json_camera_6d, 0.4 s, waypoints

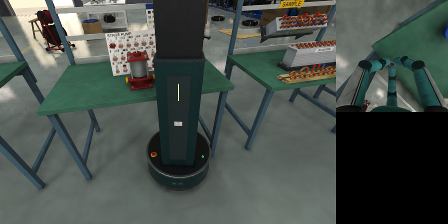R 263 -582 1536, -5 65 76, -76 47 -45, 13, tips 0 -14 152, 13 7 152, -14 8 152. Base. Camera 1328, -3 -79 -62
{"arm": {"position": [0.263, -0.582, 1.536], "rotation": [0.647, 0.596, -0.476, -0.761, 0.468, -0.449], "gripper": 0.013, "thumb": [0.000, -0.014, 0.152], "index": [0.013, 0.007, 0.152], "middle": [-0.014, 0.008, 0.152]}, "base": [0.000, 0.000, 0.000]}

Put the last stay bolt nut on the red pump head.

{"arm": {"position": [0.168, -0.563, 1.493], "rotation": [0.683, 0.595, -0.424, -0.721, 0.455, -0.523], "gripper": 0.000, "thumb": [0.000, -0.005, 0.148], "index": [0.000, 0.000, 0.144], "middle": [-0.001, 0.000, 0.146]}, "base": [0.000, 0.000, 0.000]}
